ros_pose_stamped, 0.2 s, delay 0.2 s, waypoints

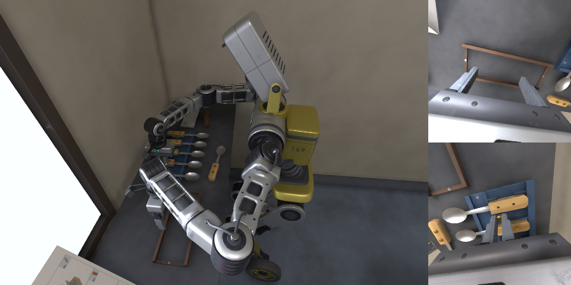R 467 128 79, 0 0 -100, 99 12 0, 10. L 344 370 122, 0 0 -100, 11 -99 0, 90. Base. Camera 68 722 792, 20 -72 -66, -97 -24 -3
right_pose: {position: {x: 0.4669, y: 0.1276, z: 0.0795}, orientation: {x: -0.663, y: -0.749, z: 0.001, w: 0.000}}
right_gripper: {position: 0.0104}
left_pose: {position: {x: 0.3439, y: 0.3700, z: 0.1224}, orientation: {x: -0.998, y: -0.056, z: 0.002, w: 0.002}}
left_gripper: {position: 0.0898}
base: {forward: 0.0000, left: 0.0000, turn_left: 0.000}

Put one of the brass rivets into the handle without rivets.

right_pose: {position: {x: 0.4666, y: 0.1304, z: 0.0783}, orientation: {x: -0.659, y: -0.752, z: -0.002, w: 0.000}}
right_gripper: {position: 0.0004}
left_pose: {position: {x: 0.3439, y: 0.3695, z: 0.1221}, orientation: {x: -0.998, y: -0.056, z: 0.003, w: 0.001}}
base: {forward: 0.0001, left: -0.0001, turn_left: 0.000}
